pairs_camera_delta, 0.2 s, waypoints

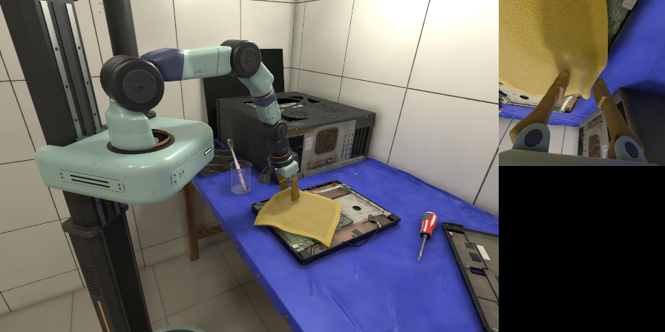R 122 74 830, 26 76 60, -50 -42 76, 40. Camera 1235, 1 -90 -44

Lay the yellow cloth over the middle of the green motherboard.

position x=+0 y=-1 z=-1 rotation rx=+0.0 ry=-0.1 rz=+0.0 grip=+3
